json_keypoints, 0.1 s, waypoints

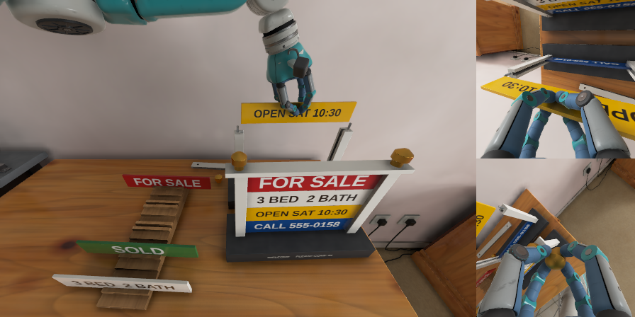R 457 -177 335, 44 11 -89, -81 -38 -44, 21, tips 0 -17 123, 17 0 123, 0 18 123, -17 0 123. L 548 81 286, 20 -36 -91, -93 23 -29, 6, tips 0 8 122, 8 0 122, 0 -11 122, -11 0 122. Base. Head 26 37. Camera 154 38 428, 72 35 -60, 44 -90 0
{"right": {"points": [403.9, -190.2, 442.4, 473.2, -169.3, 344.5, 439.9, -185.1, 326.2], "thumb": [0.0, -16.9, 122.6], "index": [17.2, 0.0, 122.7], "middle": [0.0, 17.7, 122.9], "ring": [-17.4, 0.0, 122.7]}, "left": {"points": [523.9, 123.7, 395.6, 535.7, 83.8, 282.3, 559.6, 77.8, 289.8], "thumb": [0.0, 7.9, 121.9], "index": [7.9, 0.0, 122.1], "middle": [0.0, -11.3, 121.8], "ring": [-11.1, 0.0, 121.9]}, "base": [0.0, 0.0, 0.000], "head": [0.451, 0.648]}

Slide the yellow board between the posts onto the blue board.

{"right": {"points": [403.6, -191.6, 442.4, 467.2, -172.3, 341.5, 445.4, -182.5, 329.5], "thumb": [0.0, -5.9, 117.7], "index": [1.2, -3.0, 114.7], "middle": [-2.0, 0.7, 113.8], "ring": [-2.4, -2.0, 114.9]}, "left": {"points": [525.1, 124.1, 385.3, 538.5, 83.9, 272.6, 557.1, 79.3, 278.3], "thumb": [0.0, -5.7, 113.0], "index": [-13.1, 0.0, 107.5], "middle": [0.0, 9.2, 108.0], "ring": [9.9, 0.0, 108.2]}, "head": [0.438, 0.650]}
